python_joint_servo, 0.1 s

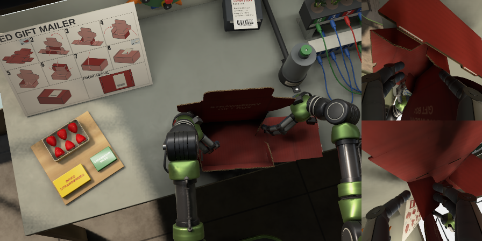R joints 14 5 85 43 -60 -160, 557 -153 846, 5 83 -56, -91 27 32, 44, tips 0 -31 146, 12 30 147, -12 30 146. L joints -11 6 102 6 -68 -144, 553 48 898, 0 -47 -88, 97 22 -12, 70, tips 0 44 146, 12 -43 147, -12 -43 147. Torso joints 658. Base. Camera 231 211 2168, 29 -8 -95, -27 -96 0
right.servo_j([0.237, 0.091, 1.483, 0.746, -1.055, -2.793])
right.gripper.move(0.044)
right.move_thumb(0.000, -0.031, 0.146)
right.move_index(0.012, 0.030, 0.147)
right.move_middle(-0.012, 0.030, 0.146)
left.servo_j([-0.199, 0.109, 1.782, 0.100, -1.184, -2.518])
left.gripper.move(0.070)
left.move_thumb(0.000, 0.044, 0.146)
left.move_index(0.012, -0.043, 0.147)
left.move_middle(-0.012, -0.043, 0.147)
torso.move(0.658)
base.move(0.000, 0.000, 0.000)

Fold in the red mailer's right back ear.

right.servo_j([0.211, 0.092, 1.461, 0.789, -1.021, -2.789])
right.gripper.move(0.029)
right.move_thumb(0.000, -0.020, 0.143)
right.move_index(0.012, 0.021, 0.145)
right.move_middle(-0.012, 0.022, 0.144)
left.servo_j([-0.195, 0.127, 1.728, 0.113, -1.204, -2.518])
left.gripper.move(0.076)
left.move_thumb(0.000, 0.049, 0.147)
torso.move(0.657)
